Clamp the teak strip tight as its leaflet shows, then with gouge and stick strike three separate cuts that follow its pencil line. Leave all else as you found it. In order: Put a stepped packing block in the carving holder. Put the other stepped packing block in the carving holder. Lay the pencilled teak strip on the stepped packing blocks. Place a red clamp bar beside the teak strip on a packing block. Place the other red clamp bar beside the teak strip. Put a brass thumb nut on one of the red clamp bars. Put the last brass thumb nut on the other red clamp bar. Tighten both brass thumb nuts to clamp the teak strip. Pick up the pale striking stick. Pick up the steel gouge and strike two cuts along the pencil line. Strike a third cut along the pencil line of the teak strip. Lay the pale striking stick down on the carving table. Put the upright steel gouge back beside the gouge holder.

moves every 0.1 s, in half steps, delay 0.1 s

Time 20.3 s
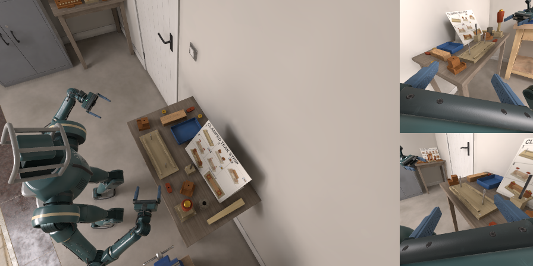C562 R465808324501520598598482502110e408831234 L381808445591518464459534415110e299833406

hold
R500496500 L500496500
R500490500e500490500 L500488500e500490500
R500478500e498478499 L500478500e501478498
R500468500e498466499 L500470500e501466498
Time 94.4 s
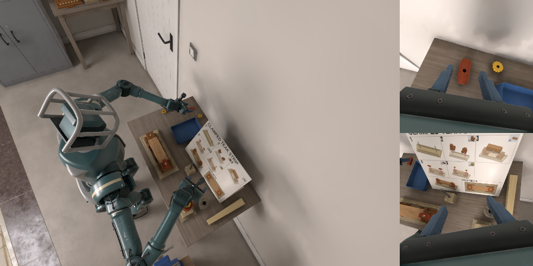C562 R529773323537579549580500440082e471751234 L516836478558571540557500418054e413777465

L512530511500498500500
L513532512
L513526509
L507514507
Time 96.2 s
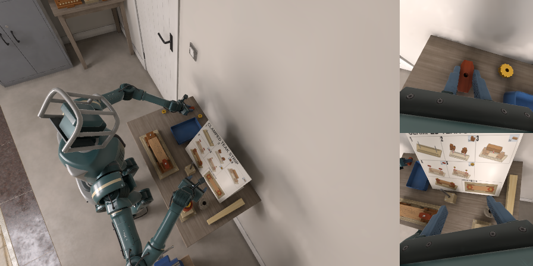C562 R529773323537579549580500440082e471751234 L519843481558571541558500418027e416780462

L491464492500508500500
L482456484500516500500
L475448477500522500500
L468446470500528500500e451462539
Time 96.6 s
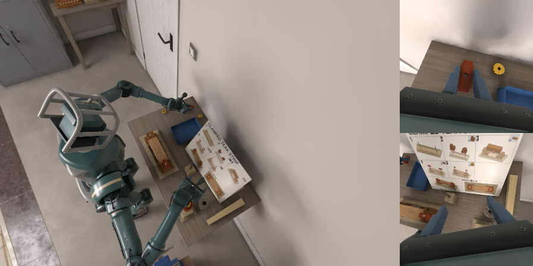C562 R529773323537579549580500440082e471751234 L516834478561571536550500413027e409775468

L462446462499534501500
L457446458499536501500
L457448458499536501500
L454452455500538500500
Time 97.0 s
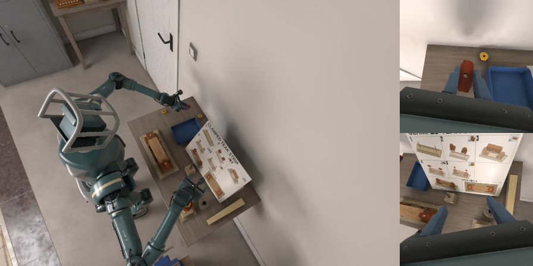C562 R529773323537579549580500440082e471751234 L508822470568571520528500404027e397767475

L453454454500538500500
L449460453499538501500
L446468450499538501500
L443476447500538500500
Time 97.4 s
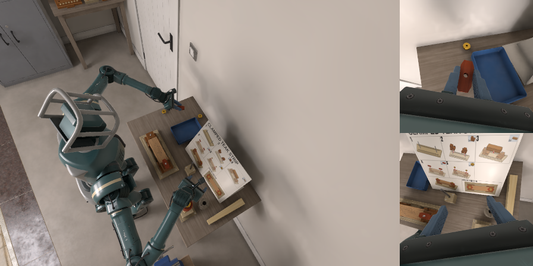C562 R529773323537579549580500440082e471751234 L497812460571571500500500400027e385760478

L440482444499538501500e451474506
L440488444499538501500
L437494445500538500500
L437502445500536500500
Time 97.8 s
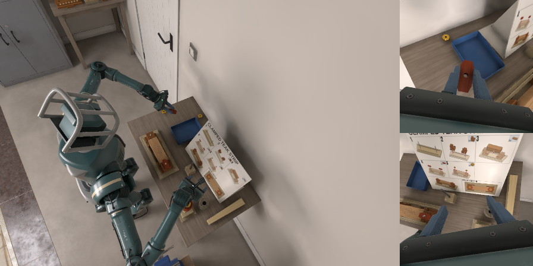C562 R529773323537579549580500440082e471751234 L484808448568571481472501404027e375756479

L435506446499536501500
L435506446499538501500
L434508445499538501500
L434512445499536501500
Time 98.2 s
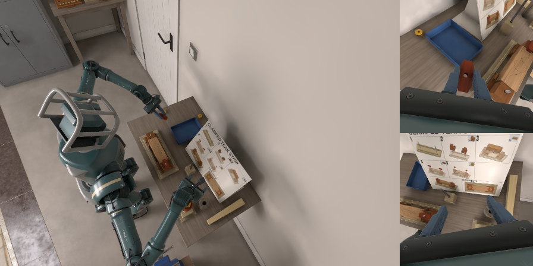C562 R529773323537579549580500440082e471751234 L470809436560571463447500415027e366756478

L435514446500536500500
L435516446500538500500
L436518449500538500500
L443516456499532501500
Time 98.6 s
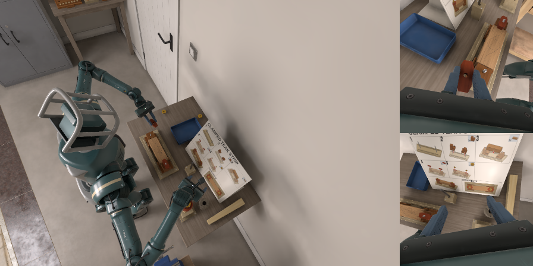C562 R529773323537579549580500440082e471751234 L456812424548571448426500433027e361756477

L452514464499526501500
L468510473500520500500
L478508483500514500500
L488504492
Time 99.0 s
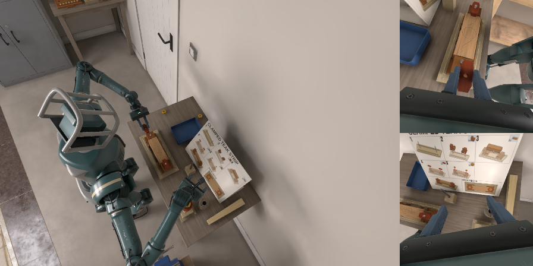C562 R529773323537579549580500440082e471751234 L447815417538570440415500447027e359757477

hold
hold
hold
L508500497e510496504
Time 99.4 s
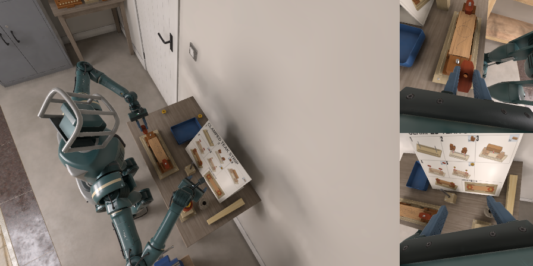C562 R529773323537579549580500440082e471751234 L446815416536570439414500449027e359757477

L517500491
L526500486
L532500483
L533502482
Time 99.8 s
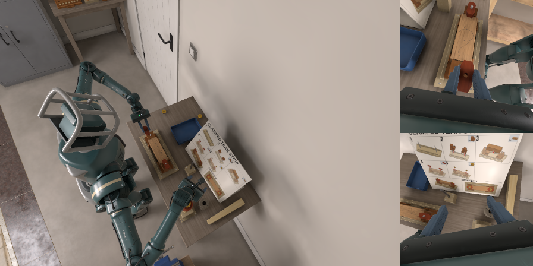C562 R529773323537579549580500440082e471751234 L451815413536570439414500449027e365758478

L532504483
L522508488500498500500
L511512494
L503514497
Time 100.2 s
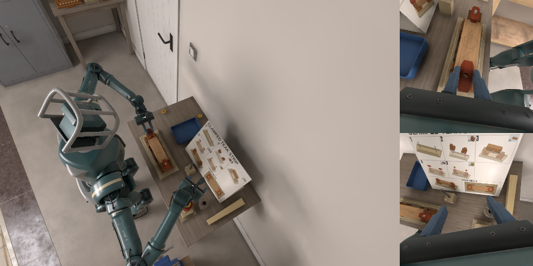C562 R529773323537579549580500440082e471751234 L456817411537571439415500448027e372760478

L500512500
L500510500
L500508500
hold
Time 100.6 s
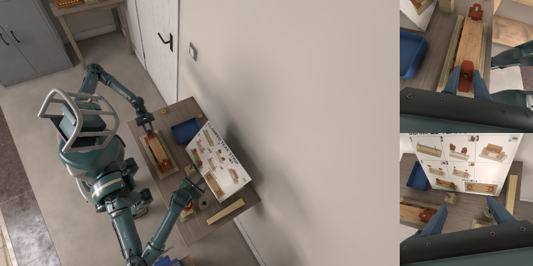C562 R529773323537579549580500440082e471751234 L456819411537571439415500448027e372761478

hold
hold
L500508500
L500514500
L500518500
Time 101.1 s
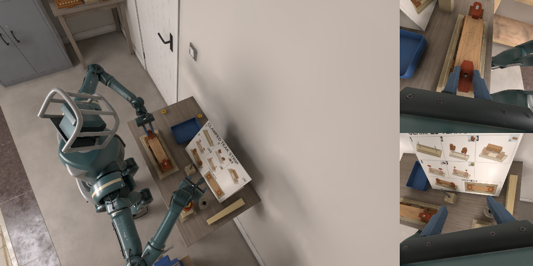C562 R529773323537579549580500440082e471751234 L456821411537571439415500448027e372762478

L500516500
L500514500
hold
hold
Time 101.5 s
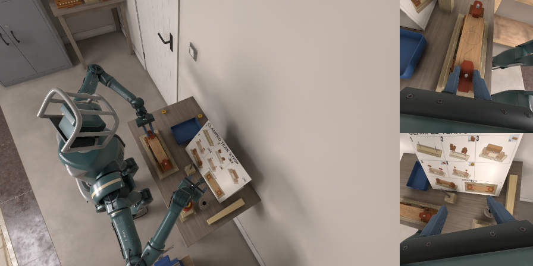C562 R529773323537579549580500440082e471751234 L456822411537570439415500448027e372762478

hold
L500510500510500504500
L500508500514500505500
L500506500499500507500
L500498500483500506500
